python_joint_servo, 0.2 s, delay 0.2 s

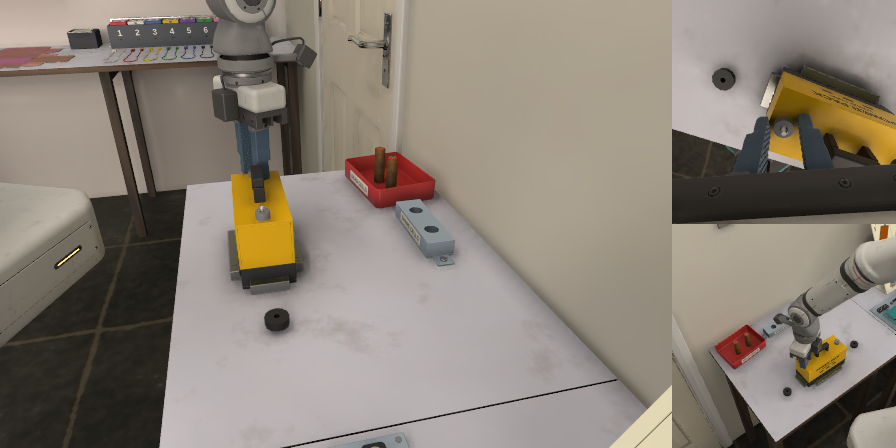R joints -43 20 125 0 36 -8, 361 282 923, -1 -1 -100, 77 -63 0, 26. Torso joints 493. Base. Camera 605 -312 1182, -18 86 -49, 98 20 -1
arm.servo_j([-0.751, 0.345, 2.181, 0.004, 0.629, -0.137])
arm.gripper.move(0.026)
torso.move(0.493)
base.move(0.000, 0.000, 0.000)

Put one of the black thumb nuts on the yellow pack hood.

arm.servo_j([-0.772, 0.308, 2.163, 0.000, 0.679, -0.174])
arm.gripper.move(0.038)
